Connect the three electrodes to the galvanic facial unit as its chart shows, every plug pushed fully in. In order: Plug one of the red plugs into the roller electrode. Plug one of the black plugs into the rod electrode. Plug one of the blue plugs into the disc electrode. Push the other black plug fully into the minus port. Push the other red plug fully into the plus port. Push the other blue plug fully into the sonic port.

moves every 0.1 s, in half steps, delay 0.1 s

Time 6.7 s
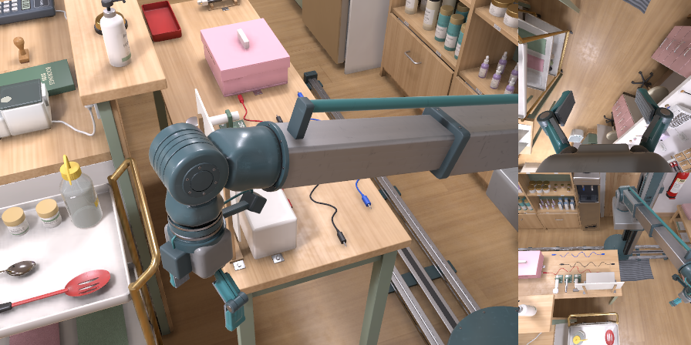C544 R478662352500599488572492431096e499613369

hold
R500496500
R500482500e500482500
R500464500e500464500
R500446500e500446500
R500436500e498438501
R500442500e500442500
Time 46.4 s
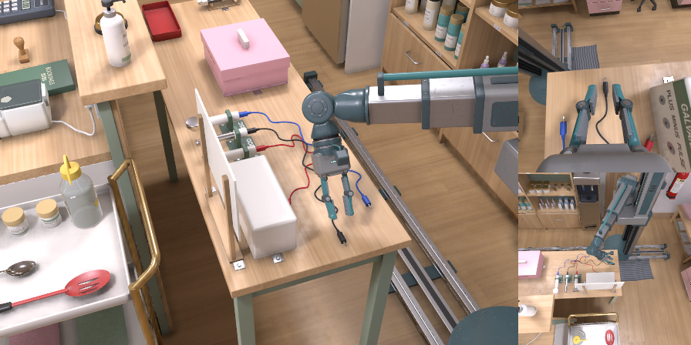C544 R538730454517576438404501474026e552682485

hold
R500530493501498502500
R500558486
R501574483
R503566486
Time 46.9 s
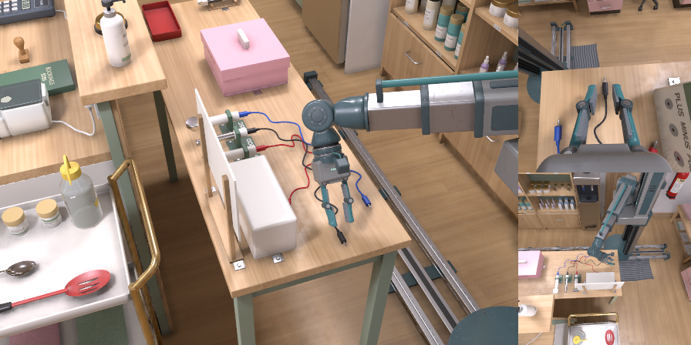C544 R538738452518577438404500473026e552689483

R502542492
hold
hold
hold
R500500500500500500474
hold
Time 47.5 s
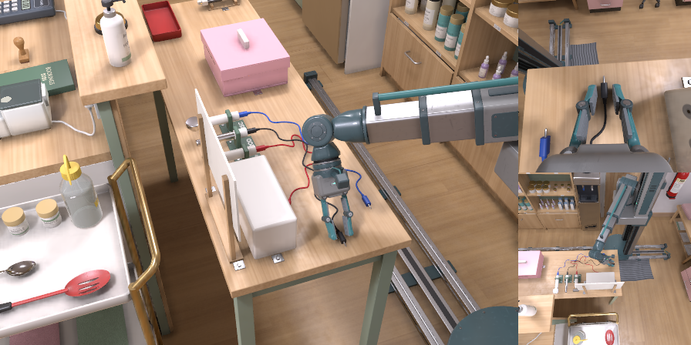C544 R538743451518577438404500473026e552694482

hold
hold
hold
hold
R501496502
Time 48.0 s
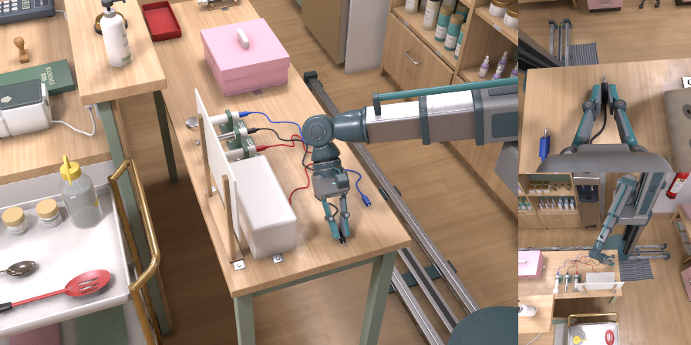C544 R538743451518577438404500473011e552694482

R499474506498510501500
R498452508498520501500
R495442510500530500500
R493448511500538500500
R491468512500542500500
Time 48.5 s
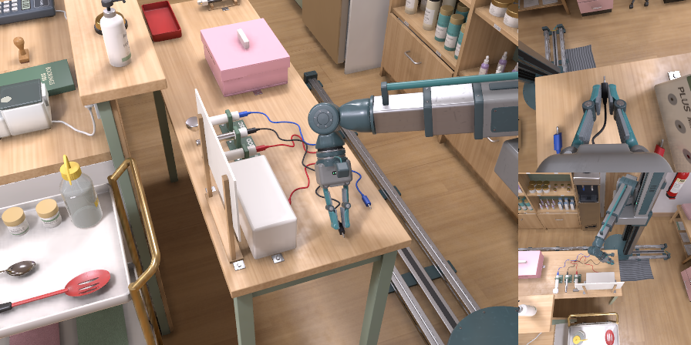C544 R538736453510577437401500485011e555688484

R492484514498546501500
R492496514500546500500
R492500514500546500500
R491500515500546500500
R491498515500546500500
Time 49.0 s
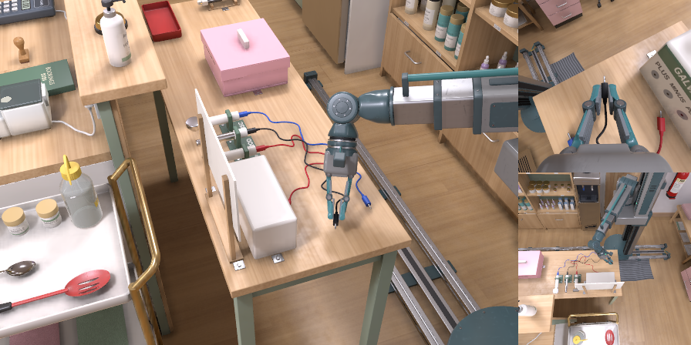C544 R536733456488577437402500519011e566684486

R491498515500546500500
R491498515500546500500
R491500515501546502500
R493498516501546502500
R493498516500546500500
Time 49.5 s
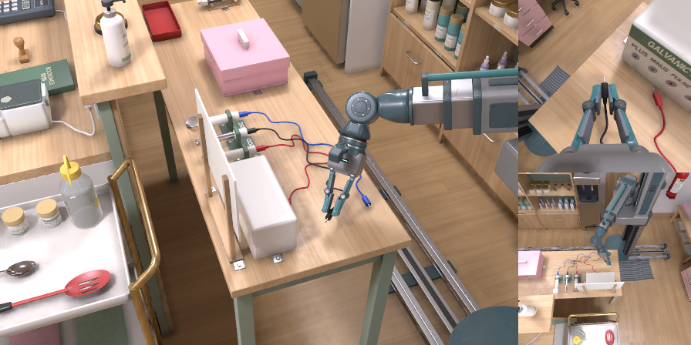C544 R534733459467577445414500551011e575684485

R493498516500546500500
R492500517500546500500
R492500517500546500500
R493500516500546500500
R493498516500546500500
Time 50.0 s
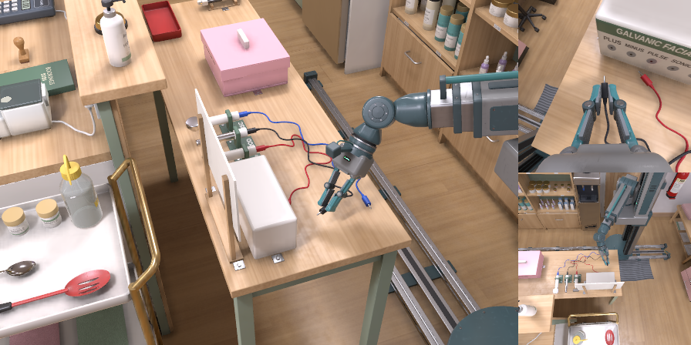C544 R532732463450577459437500578011e584683481

R492498514501546502500
R491500515501544502500
R479506508500536500500
R469510500500528500500
R472508496
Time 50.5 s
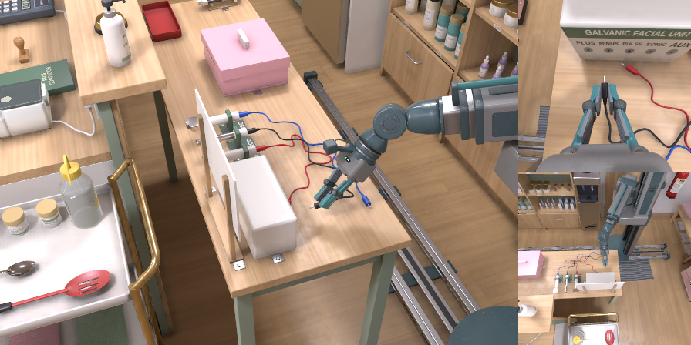C544 R529733465439577478466500594011e587684474

R485504498
hold
hold
R477500493
R454500486500502500500
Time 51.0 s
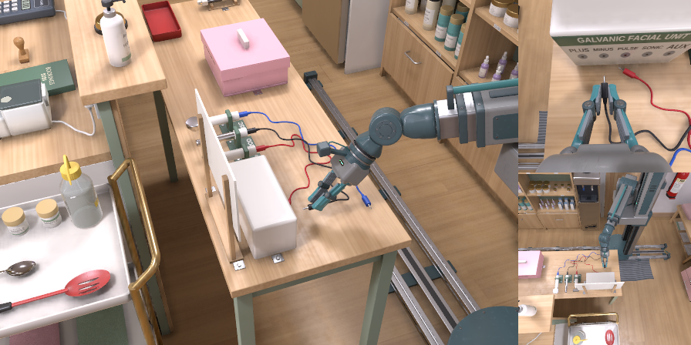C544 R526734465439576480469500595011e585684473

R444500483
R454500486
R467500488
R470500490
R468500490499500503500
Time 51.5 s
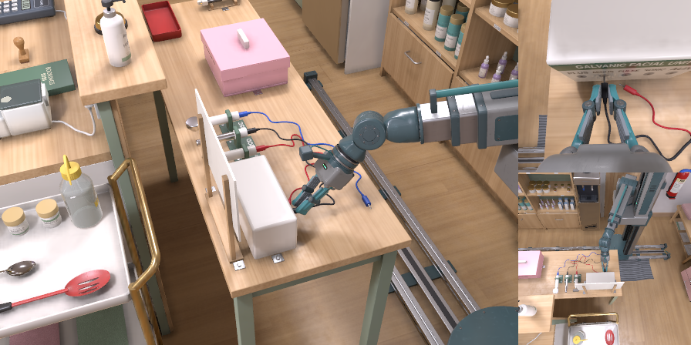C544 R517734462439577481470500595011e577684471

R465500489
R470502490
R477502493
R493500500499500503500
R504500502498500501500
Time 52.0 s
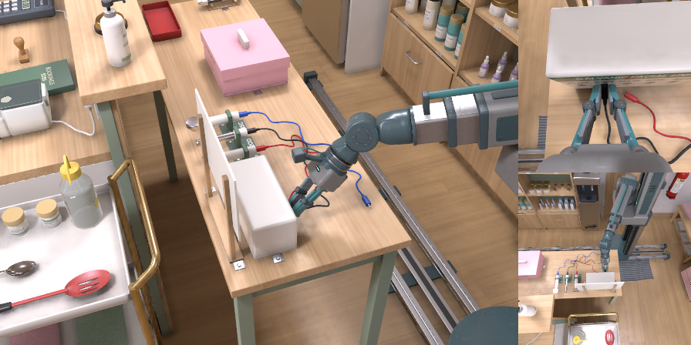C544 R514734461439577481470500595011e573685470

R507500503
R509500504
hold
hold
R509500504501500497515
